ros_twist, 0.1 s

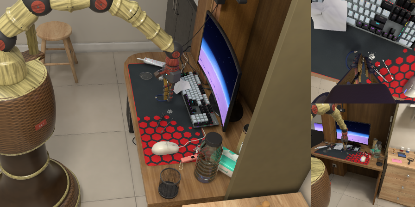R 526 539 67, 1 0 -100, 92 -38 1, 7. Camera 1196 -675 1193, -40 65 -65, 82 57 7

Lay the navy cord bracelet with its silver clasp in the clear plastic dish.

twist: {linear: {x: 0.009, y: 0.013, z: -0.002}, angular: {x: 0.00, y: 0.00, z: 0.00}}
gripper: {position: 0.000}
